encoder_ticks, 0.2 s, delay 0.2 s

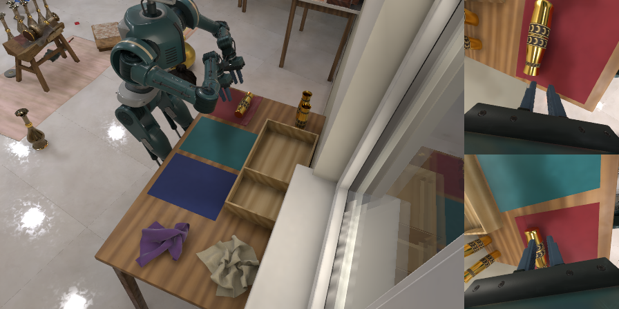R joints 79 7 -97 116 54 -98 24, 356 32 97, 42 -4 -91, -90 7 -42, 22. L joints 31 50 -47 140 39 -98 151, 368 184 97, 42 -5 -91, -90 7 -42, 22. Torso joints 369. Base. Camera 694 -1137 1102, -15 63 -76, 95 31 6
2951,2128,944,3370,2667,931,2319,22,2405,2618,1518,3641,2496,933,3764,22,369,0,0,2048

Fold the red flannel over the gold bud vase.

2949,2138,951,3362,2674,944,2303,16,2414,2608,1518,3624,2505,928,3755,16,369,0,0,2048
